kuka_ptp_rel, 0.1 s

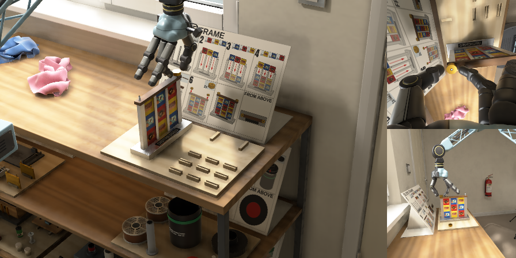R joints 56 42 46 98 -35 56 -161, 687 -281 218, 1 0 -100, -96 28 0, 33, tips 0 -29 176, 30 122 159, 0 27 178, -30 122 159. Torso joints 513. Camera -780 -1179 1075, 73 42 -53, 48 -88 -3

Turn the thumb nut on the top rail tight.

PTP_REL {A1 -0.15, A2 -0.15, A3 -0.20, A4 0.11, A5 0.16, A6 -0.13, A7 0.71}
GRIP(28.2)
SET_thumb({thumb_x 0.0, thumb_y 2.8, thumb_z 0.1})
SET_middle({middle_x 0.0, middle_y -3.9, middle_z -0.1})
